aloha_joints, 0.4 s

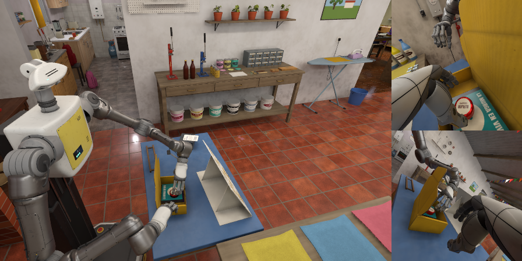R joints 3 31 -6 119 80 -63 -45, 527 -187 941, 21 46 -86, 36 78 50, 54, tips 13 16 134, 25 86 136, 7 86 135, -12 87 131. L joints 36 32 -43 95 84 -72 -33, 538 64 869, -28 -10 -96, -10 99 -7, 80, tips 11 -3 134, 25 -99 136, 6 -99 135, -11 -99 132. Torso joints 833. Base. Camera 646 -816 1821, 2 84 -54, 100 -2 0
[0.621, 0.561, -0.753, 1.661, 1.459, -1.254, -0.577, 0.77, 0.011, -0.003, 0.134, 0.025, -0.099, 0.136, 0.006, -0.099, 0.135, -0.011, -0.099, 0.132, 0.059, 0.542, -0.098, 2.070, 1.394, -1.104, -0.779, 0.52, 0.013, 0.016, 0.134, 0.025, 0.086, 0.136, 0.007, 0.086, 0.135, -0.012, 0.087, 0.131, 0.833, 0.000, 0.000, 0.000]

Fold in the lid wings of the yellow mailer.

[0.622, 0.649, -0.682, 1.708, 1.553, -1.310, -0.570, 0.77, 0.011, -0.002, 0.134, 0.025, -0.098, 0.136, 0.006, -0.099, 0.135, -0.011, -0.099, 0.132, 0.058, 0.542, -0.097, 2.071, 1.394, -1.104, -0.778, 0.52, 0.013, 0.016, 0.134, 0.025, 0.086, 0.136, 0.007, 0.086, 0.135, -0.012, 0.087, 0.131, 0.833, 0.000, 0.000, 0.000]
